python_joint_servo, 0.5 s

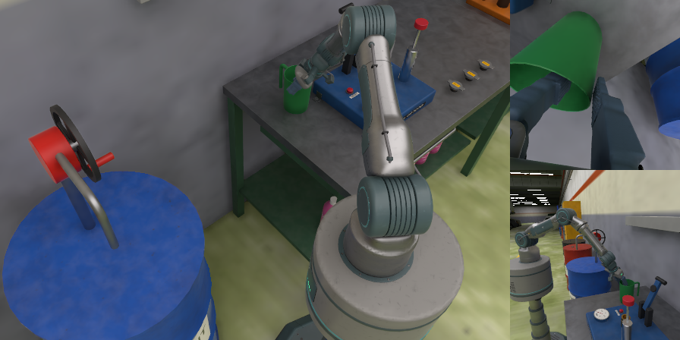R joints 80 62 78 50 32 -100, 255 -695 123, 45 -21 -87, 36 93 -3, 35. Torso joints 397. Camera 258 575 1242, 6 -62 -78, -99 -11 1
arm.servo_j([1.397, 1.076, 1.359, 0.866, 0.564, -1.750])
arm.gripper.move(0.035)
torso.move(0.397)

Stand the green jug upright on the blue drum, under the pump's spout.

arm.servo_j([1.396, 1.082, 1.352, 0.865, 0.563, -1.747])
arm.gripper.move(0.000)
